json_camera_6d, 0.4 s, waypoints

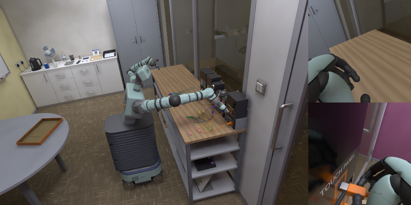R 567 75 1504, 66 60 45, 17 47 -87, 4, tips 11 27 91, 15 50 92, 5 38 52. L 59 -383 2225, 63 66 41, 7 48 -87, 15, tips 14 -20 91, 14 -59 92, 6 -36 62. Base. Camera 1013, -13 -86 -49
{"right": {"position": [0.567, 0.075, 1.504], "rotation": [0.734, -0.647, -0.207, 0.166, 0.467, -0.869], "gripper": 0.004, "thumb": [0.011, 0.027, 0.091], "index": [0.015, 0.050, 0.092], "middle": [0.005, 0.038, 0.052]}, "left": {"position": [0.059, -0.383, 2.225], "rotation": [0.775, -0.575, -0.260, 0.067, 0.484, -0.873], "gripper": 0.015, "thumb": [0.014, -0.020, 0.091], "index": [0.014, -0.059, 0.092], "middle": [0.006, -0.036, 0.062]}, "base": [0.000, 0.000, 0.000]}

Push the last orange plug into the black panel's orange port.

{"right": {"position": [0.569, 0.075, 1.507], "rotation": [0.734, -0.647, -0.206, 0.167, 0.467, -0.868], "gripper": 0.000, "thumb": [0.017, 0.046, 0.080], "index": [0.020, 0.030, 0.077], "middle": [0.005, 0.038, 0.052]}, "left": {"position": [0.060, -0.383, 2.225], "rotation": [0.776, -0.575, -0.260, 0.067, 0.484, -0.872], "gripper": 0.015, "thumb": [0.014, -0.020, 0.091], "index": [0.014, -0.059, 0.092], "middle": [0.006, -0.036, 0.062]}, "base": [0.000, 0.000, 0.000]}
